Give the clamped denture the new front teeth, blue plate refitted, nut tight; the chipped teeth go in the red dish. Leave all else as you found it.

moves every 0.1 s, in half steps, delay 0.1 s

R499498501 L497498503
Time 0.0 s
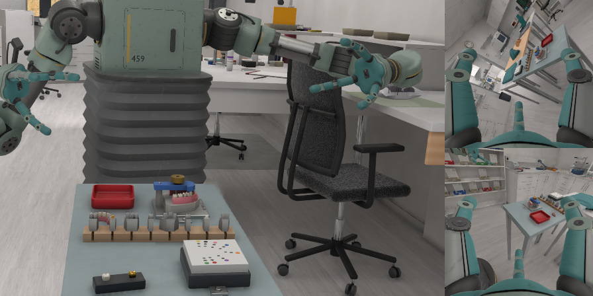C513 R409551586591515462459543419142t500418647i571541647m429541647e354592658 L569533587421508439447540575142t500582647i571459647m429459647e592532690

B502503496
B506510486
L500498500 B511519471
R506498500 B517528456
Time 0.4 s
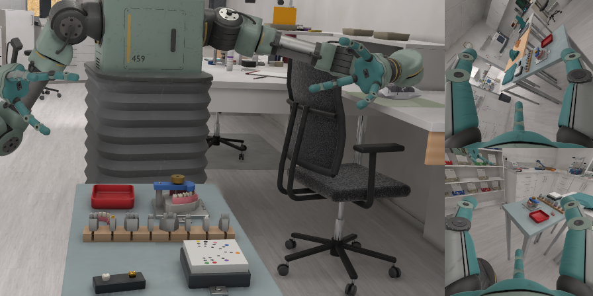C513 R408551587590515458456543421142t500418647i571541647m429541647e357592660 L567532582419509442450540577142t500582647i571459647m429459647e597532683

B523537444
B528543435
B531547428
B533549423
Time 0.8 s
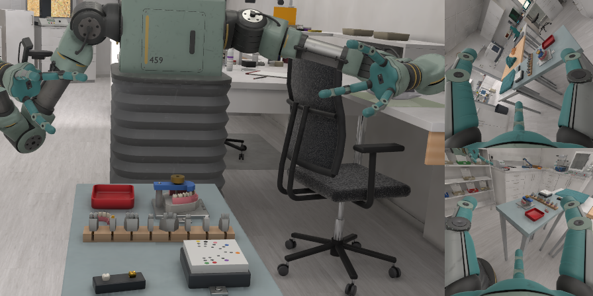C513 R412551590581515443443543430142t500418647i571541647m429541647e373592672 L568533557410508458464539584142t500582647i571459647m429459647e613532651

B533550422
B532548425
B529544431
B525539440
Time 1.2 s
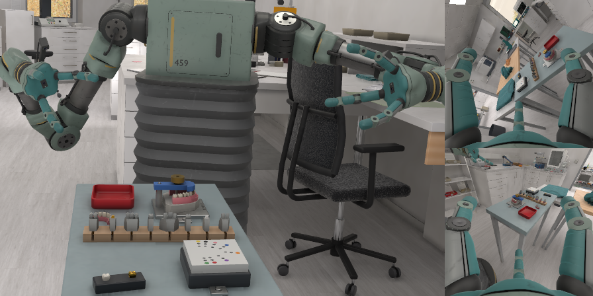C513 R415551593567516427429543444142t500418647i571541647m429541647e395592682 L560533527403508478483539590142t500582647i571459647m429459647e624532611

B520532451
B515524464
B509514478
hold
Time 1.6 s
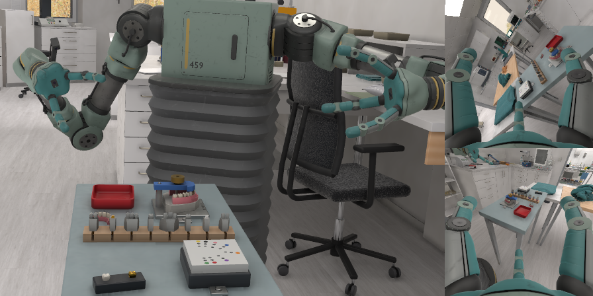C513 R417551594558516420423543452142t500418647i571541647m429541647e407592686 L554533513401508489493539592142t500582647i571459647m429459647e627532589

hold
hold
hold
hold
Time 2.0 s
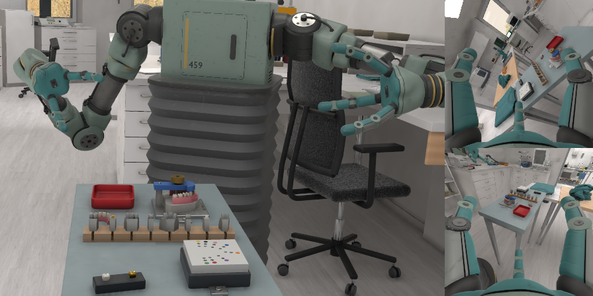C513 R416551596558515420423543452142t500418647i571541647m429541647e407592685 L553532514401508489493540591142t500582647i571459647m429459647e627532589

hold
hold
hold
hold
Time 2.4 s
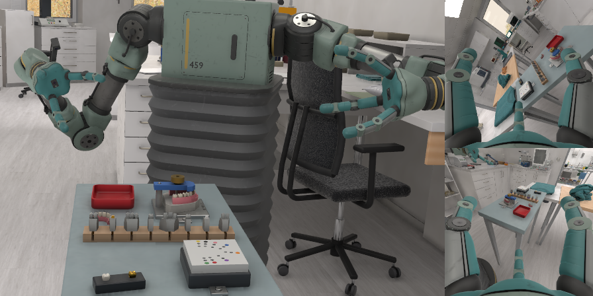C513 R416551595558515420423543453142t500418647i571541647m429541647e407592685 L553533513401508489493539592142t500582647i571459647m429459647e627532588

R503498497504498493500t500507500i494497500m506497500
R510496488507496485500t500512500i490494500m510494500
R523494472518492472500t500511500i490494500m510494500
R532492461524490461500t500509499i491495499m509495499
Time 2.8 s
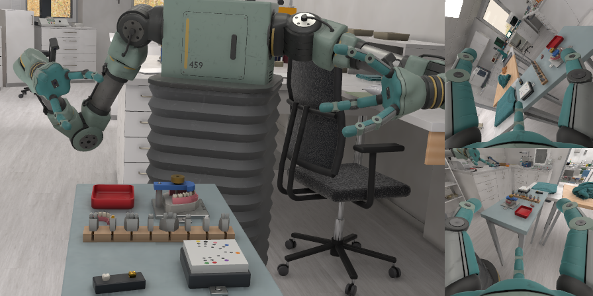C513 R418551593561514422428551453127t500429647i562536647m438536647e406592682 L553533513401508489493540592142t500582647i571459647m429459647e627532588

R545490449535486450500t500506500i491495500m509495500
R557488441544482442500t500505500i490495500m510495500
R570486431554478435500t500505500i490494500m510494500e500512387
R580484427563474432500t500507500i490494500m510494500e512510373
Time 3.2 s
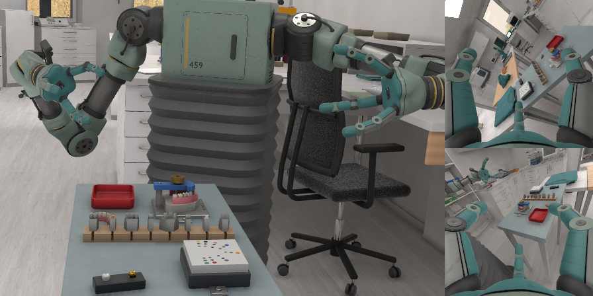C513 R430549581575510434460585467103t500437647i549529647m451529647e404594667 L553533513401508489493540592142t500582647i571459647m429459647e627532588

R587480426570472434500t500508500i490494500m510494500e517506367
R594478430574472441500t500508500i490494500m510494500e519496369
R598476435579472450500t500508500i490494500m510494500e522490372
R602476442582472458500t500508500i490494500m510494500e526482373
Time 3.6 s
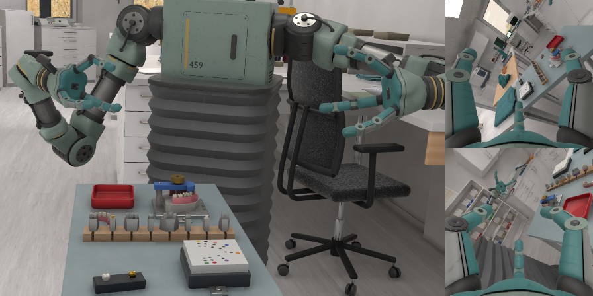C513 R445546570586507450492600501081t500445647i539523647m461523647e408594644 L553533513401508489493539592142t500582647i571459647m429459647e627532588

R605476447584472467500t500509500i490494500m510494500e530476375
R607478453588474474500t500510500i489494500m511494500e535470381
R608482460592476484500t500512500i489494500m511494500e538464384
R611484466595480492500t500512500i490494500m510494500e541456386
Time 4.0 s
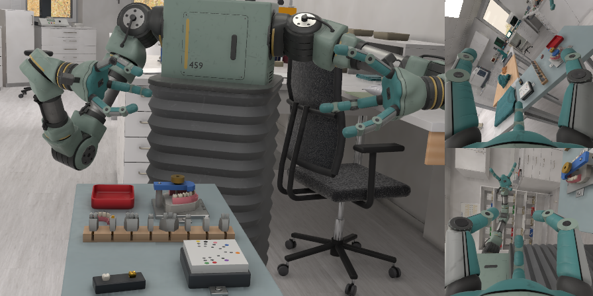C513 R464543561595513471505585552055t500457647i528516647m472516647e414589623 L553533513401508489493539592142t500582647i571459647m429459647e627532589

R608490472598484504500t500512500i495497500m505497500e542452394
R607494476599490511500t500512500i497498500m503498500e544448398
R600502480599498519500t500504499i495497498m505497498e543444406
R594508483598506528500t500514495i481489491m519489491e543442415
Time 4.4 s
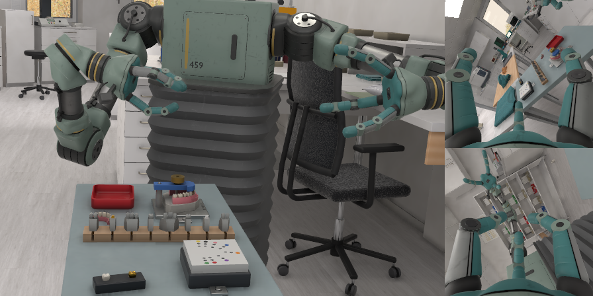C513 R484542557595529491496541591037t500471647i522512647m478512647e422580605 L553533513401508489493539592142t500582647i571459647m429459647e627532589

R582516485594514535500t500503499i498499499m502499499e540440423
R571520488590520542500t500512496i488493494m512493494e530436430
R557526487582528546500t500497502i510506504m490506504e513434438
R544528486575536550500t500499502e497426442
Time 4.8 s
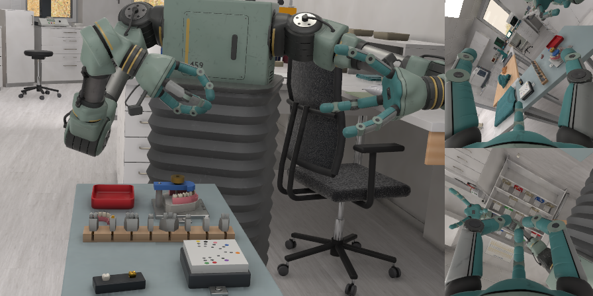C513 R497547554585553505503486599015t500480644i511507642m489507642e428570592 L554533513401508489493539592142t500582647i571459647m429459647e627532589

R530532482568544551500t500496503e486422447
R516534479561550552500e483418453
R503534477552556552500e483416456
R492532474545562553500e484416460
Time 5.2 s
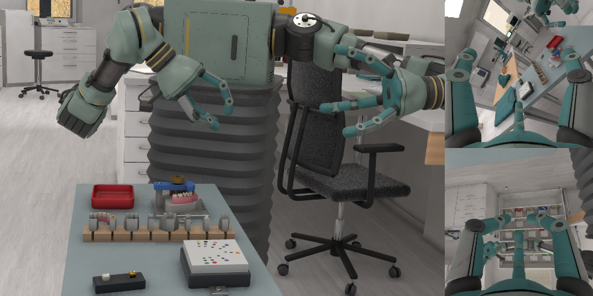C513 R501555550563577508544455578033t500476646i521512646m479512646e425556584 L553533513401508489493540592142t500582647i571459647m429459647e627531589

R480530470538566552500e485416464
R470524465533570552500e485410467
R458518462524574549500e484406471
R451514461520576547500e488410476
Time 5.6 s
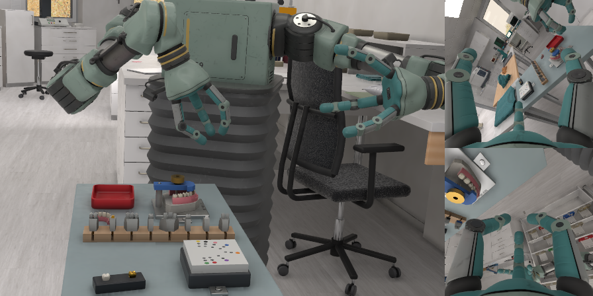C513 R495560543538592502584464541033t500475647i521512646m479512646e422540578 L553533513401508489493540592142t500582647i571459647m429459647e627532589

R446510458512576544500e492414480
R444508456509576541500e496418484
R447506456503574535500e503426486
R454506458504570530500e513440488
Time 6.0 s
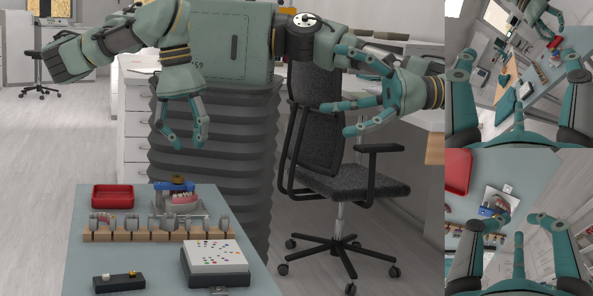C513 R486562536516599496599484502033t500475647i521512646m479512646e421526575 L553533513401508489493540592142t500582647i571459647m429459647e627531589

R467510462502564523500e522454488
R481514466504556518500e534466487
R496516473505548511500e538482488
R506516478507540507500e544490488
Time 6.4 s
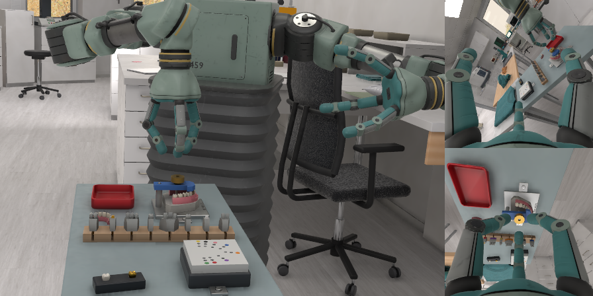C513 R482565529502600496594496467033t500475647i521512646m479512646e425519573 L553533513401508489493539592142t500582647i571459647m429459647e627531589

R510516485506530503500e540498490
R510512488504524502500e536496491
R507508493504516502500e526496495
R504506496503512500500
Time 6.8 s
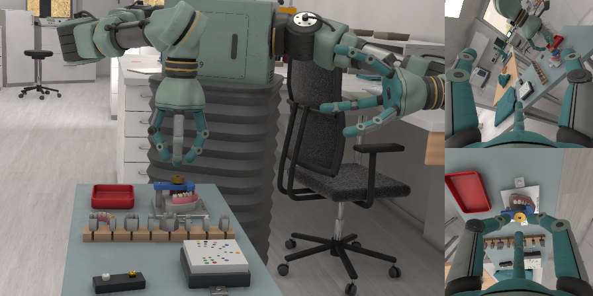C513 R484567526500600499587500451033t500475647i521512646m479512646e430518572 L553533513401508489493539592142t500582647i571459647m429459647e627531589

hold
R501498501
hold
hold
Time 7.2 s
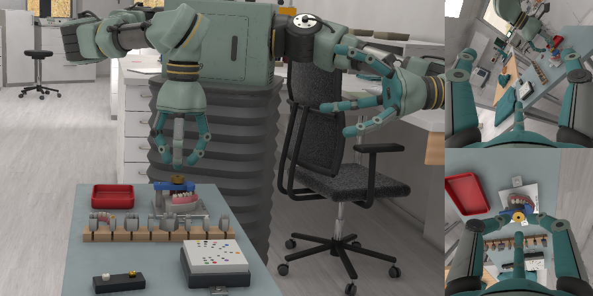C513 R484568525500600500586500449033t500475647i521512646m479512646e431518572 L553533513401508489493540592142t500582647i571459647m429459647e627532589

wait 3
R497496506
hold
hold
R498496504
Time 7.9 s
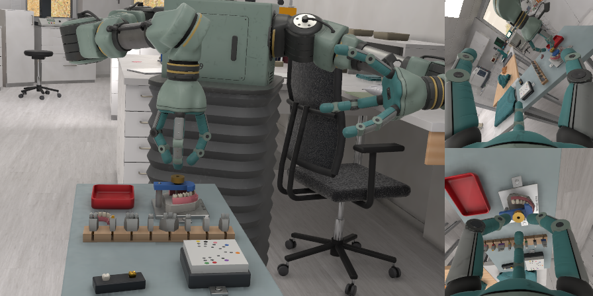C513 R484568526500600500586500449033t500475647i521512646m479512646e431518572 L553533513401508489493539592142t500582647i571459647m429459647e627532589

R498496504
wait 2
R497502503
R497510503
R497520500
R497528500
